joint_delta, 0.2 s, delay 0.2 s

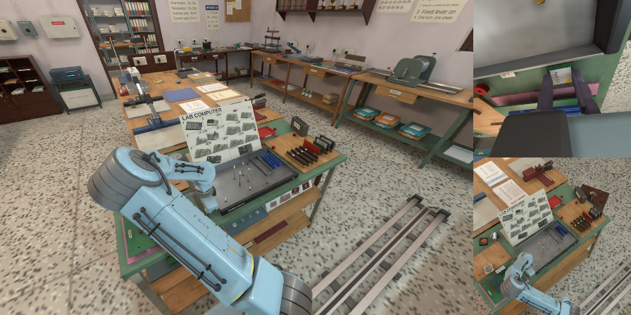R joints -39 51 -57 119 48 54 19, 500 -13 19, 1 -1 -100, -100 1 -1, 28. Torso joints 446. Base. Camera 13 139 667, 67 -41 -62, -52 -85 0

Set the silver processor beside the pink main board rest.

R503502504500505496497473
